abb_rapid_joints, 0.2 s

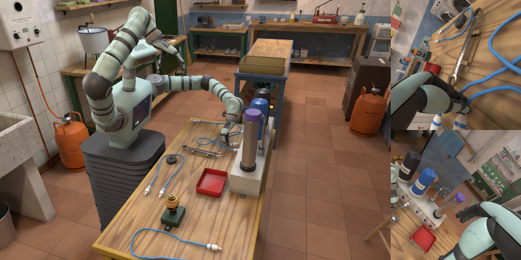R joints 155 72 -76 96 -121 138 -172, 371 -163 1345, 0 0 -100, 100 0 0, 81, tips 13 -10 103, 18 89 104, 3 90 105. L joints 90 49 -75 81 -78 67 84, 562 60 898, 23 -9 -97, 38 92 0, 0, tips 19 -32 106, 22 -46 107, 6 -39 106. Torso joints 188. Base. Camera 771 -1090 1662, -27 82 -50, 95 30 -2
T_ROB_R: MoveAbsJ [155.2,72.4,-75.7,95.6,-120.9,137.5,-171.5], vmax, fine, tool0;
T_ROB_R: g_MoveTo 80.6;
T_ROB_R: Set_thumb [12.6,-10.3,103.3];
T_ROB_R: Set_index [17.8,89.0,104.3];
T_ROB_R: Set_middle [3.4,89.6,105.3];
T_ROB_L: MoveAbsJ [89.7,49.3,-75.4,81.4,-77.5,67.5,84.5], vmax, fine, tool0;
T_ROB_L: g_MoveTo 0.0;
T_ROB_L: Set_thumb [18.7,-31.8,106.5];
T_ROB_L: Set_index [22.1,-45.9,106.6];
T_ROB_L: Set_middle [6.3,-38.7,105.6];
Set_torso [188.3];
Set_base [0.0,0.0,0.0];

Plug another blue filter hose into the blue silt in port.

T_ROB_L: MoveAbsJ [90.2,46.9,-75.3,77.8,-76.3,70.8,78.2], vmax, fine, tool0;
T_ROB_L: Set_thumb [16.8,-64.8,92.5];
T_ROB_L: Set_index [15.1,-27.9,99.6];
T_ROB_L: Set_middle [3.3,-26.7,98.6];
Set_base [0.2,0.0,0.0];
